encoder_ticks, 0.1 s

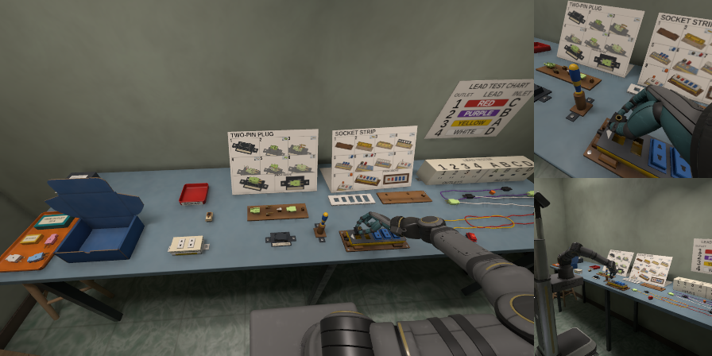R joints 100 61 60 100 0 44 -45, 410 -222 87, 0 59 -81, 100 0 0, 7, tips 13 26 105, 13 54 105, 5 38 53. Torso joints 526. Base. Camera 22 152 724, 73 -5 -68, -7 -100 0
3187,2747,2732,3186,2046,2546,1537,7,13,26,105,13,54,105,5,38,53,526,0,0,2048

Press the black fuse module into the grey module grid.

3177,2773,2713,3165,2034,2546,1518,0,14,50,95,17,31,96,5,38,53,526,0,0,2048
